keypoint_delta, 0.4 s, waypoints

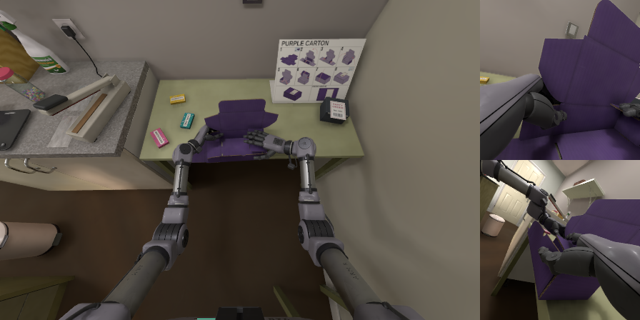R 91 700 361, -50 85 14, -78 -52 35, 71, tips 67 59 104, 30 140 101, 5 148 107, -20 143 100, -44 121 87. L -93 673 444, 82 51 27, 10 34 -94, 0, tips 15 -43 124, 21 -57 125, 5 -53 125, -11 -49 121, -29 -52 109. Base. Head 0 66. Camera 1511, 0 91 41, 100 0 0

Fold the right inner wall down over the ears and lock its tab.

R500500501482488507518513491t498502500i498482515m500472518r501490509l501495506 L501500500499500500499500500t504469483i498523489m500515491r500504498l500500500 B500500500
